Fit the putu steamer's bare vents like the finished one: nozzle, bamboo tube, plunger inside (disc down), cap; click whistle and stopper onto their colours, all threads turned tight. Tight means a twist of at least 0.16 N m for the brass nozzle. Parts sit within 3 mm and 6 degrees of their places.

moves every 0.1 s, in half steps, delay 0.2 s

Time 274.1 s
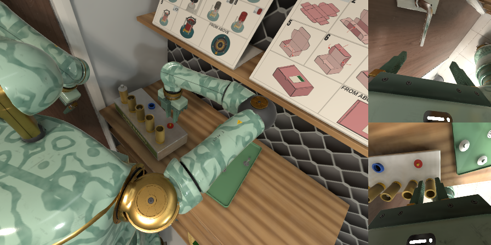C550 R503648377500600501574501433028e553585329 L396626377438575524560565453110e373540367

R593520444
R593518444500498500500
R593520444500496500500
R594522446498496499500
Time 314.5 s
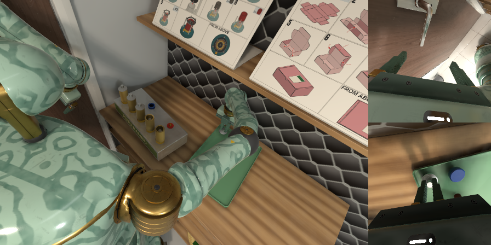C550 R567687399500600500578500438013e554615329 L396626377438575524560565453110e373540367

R494464498
R477446494
R445440485
R418448477
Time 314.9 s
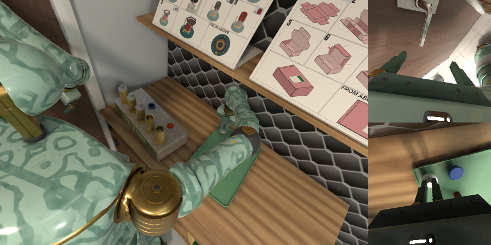C550 R566682398500600500578500437013e557612327 L396626377438575524560565453110e373540367

R401464473
R394476472e508474491
R394480472e500474503
R392476473
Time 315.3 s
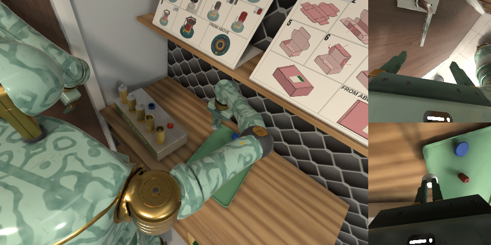C550 R548673394501600501578500438013e560606323 L396626377438575524560565453110e373540367

R391472475
R394466477
R399456481
R402444484
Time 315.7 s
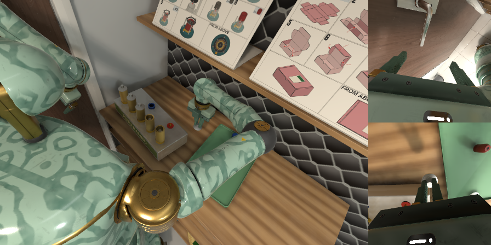C550 R528669389500600500578500438013e559602325 L396626377438575524560565453110e373540366

R406436488
R414430491
R419426495
R414428497
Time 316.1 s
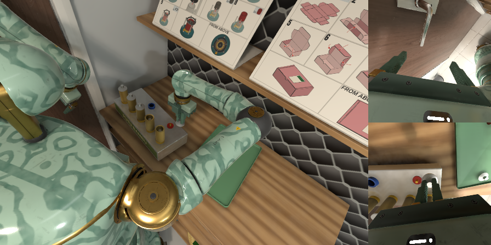C550 R507658385500600500578500438013e554593331 L396626377438575524560565453110e373540366

R409438497
R409464497
R417502497
R443526497502500501500
